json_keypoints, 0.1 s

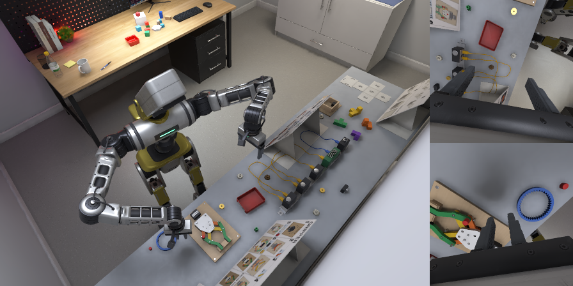R 432 -153 98, 1 0 -100, -51 -86 -1, 24. L 370 260 348, 0 0 -100, -98 -18 0, 95. Base. Camera 918 -231 1303, -54 31 -78, 55 83 -5
{"right": {"points": [430.9, -153.6, 217.8, 443.4, -134.0, 98.0, 420.9, -172.3, 97.6]}, "left": {"points": [370.2, 259.9, 468.3, 313.5, 249.4, 348.4, 426.4, 270.0, 348.2]}, "base": [0.0, 0.0, 0.000]}

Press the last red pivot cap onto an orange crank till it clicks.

{"right": {"points": [406.4, -207.5, 217.8, 420.4, -190.3, 97.8, 393.1, -225.4, 97.8]}, "left": {"points": [370.1, 259.8, 468.2, 313.5, 249.4, 348.3, 426.4, 270.1, 348.1]}, "base": [-0.1, 0.0, 0.000]}
